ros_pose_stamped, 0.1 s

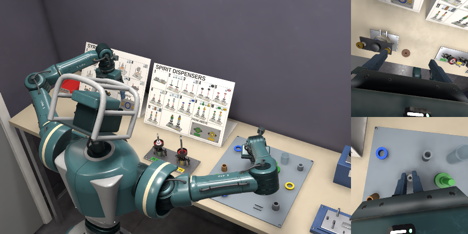R 564 -321 922, 46 19 -87, 38 -92 0, 15. L 467 333 1121, 0 0 -100, 0 -100 0, 110. Base. Camera -631 -781 2175, 64 45 -62, 53 -85 -7
right_pose: {position: {x: 0.5643, y: -0.3206, z: 0.9221}, orientation: {x: -0.948, y: -0.189, z: -0.252, w: 0.048}}
right_gripper: {position: 0.0149}
left_pose: {position: {x: 0.4672, y: 0.3333, z: 1.1212}, orientation: {x: 1.000, y: 0.001, z: 0.000, w: 0.000}}
left_gripper: {position: 0.1100}
base: {forward: 0.0000, left: 0.0000, turn_left: 0.000}

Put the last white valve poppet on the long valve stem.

right_pose: {position: {x: 0.5475, y: -0.3079, z: 0.9422}, orientation: {x: -0.948, y: -0.189, z: -0.252, w: 0.049}}
right_gripper: {position: 0.0111}
left_pose: {position: {x: 0.4669, y: 0.3333, z: 1.1214}, orientation: {x: 1.000, y: 0.001, z: 0.000, w: 0.000}}
